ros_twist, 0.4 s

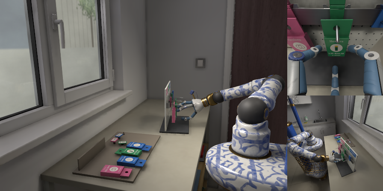R 425 -435 937, 90 14 -40, -7 -89 -45, 76, tips 0 -47 147, 40 23 147, -38 22 146. Base. Camera 174 983 1351, 32 -92 -21, -95 -33 -2

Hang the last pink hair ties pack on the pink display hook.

twist: {linear: {x: -0.150, y: 0.060, z: 0.026}, angular: {x: -0.38, y: 0.16, z: 0.40}}
gripper: {position: 0.074}
thumb: {thumb_x: 0.000, thumb_y: 0.000, thumb_z: 0.000}
index: {index_x: 0.005, index_y: 0.004, index_z: 0.001}
middle: {middle_x: -0.009, middle_y: 0.004, middle_z: 0.001}
cmd_vel: {linear: {x: 0.000, y: 0.000}, angular: {z: 0.000}}
